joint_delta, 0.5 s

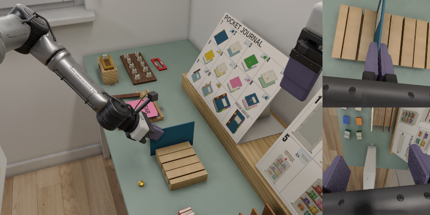R joints 102 10 -81 77 -77 97 -38, 544 33 543, -2 13 -99, 95 30 2, 94. L joints 24 74 -74 110 -14 -36 -81, 421 429 104, 74 2 -67, 3 -100 0, 2. Torso joints 530. Base. Camera 229 -244 768, 23 75 -62, 96 -30 0

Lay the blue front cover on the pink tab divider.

L536557505578579480449498
